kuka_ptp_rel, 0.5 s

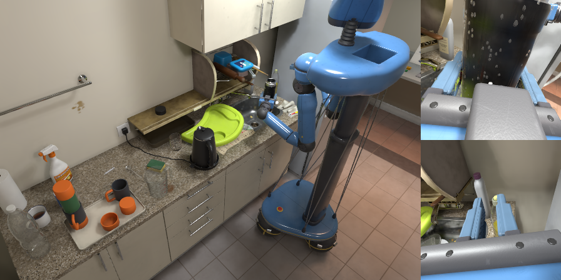R joints 33 -8 135 56 -64 138, 514 -300 1154, 95 27 -14, 27 -96 0, 21. L joints 6 -21 128 82 -66 -71, 415 51 1096, 53 -85 0, -85 -53 0, 76. Torso joints 725. Base. Camera -653 1453 2167, 58 -49 -65, -64 -77 0

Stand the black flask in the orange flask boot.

R: PTP_REL {A1 0.13, A2 -0.11, A3 -0.11, A4 0.20, A5 0.03, A6 -0.27}
L: PTP_REL {A1 0.05, A2 -0.14, A3 0.00, A4 0.08, A5 -0.03, A6 -0.17}
L: GRIP(66.6)
SET_torso({t1 44.5})
